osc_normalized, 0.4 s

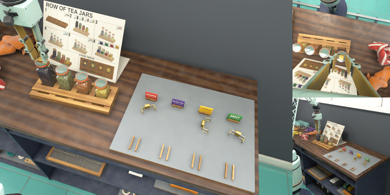R 616 259 1018, 0 0 -100, -5 100 0, 36. Base. Camera 50 -351 1656, 60 15 -78, 29 -96 4

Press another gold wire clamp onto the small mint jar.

[-0.061, -0.277, 0.187, 0.001, -0.004, 0.035, 0.14, 0.000, 0.000, 0.000]
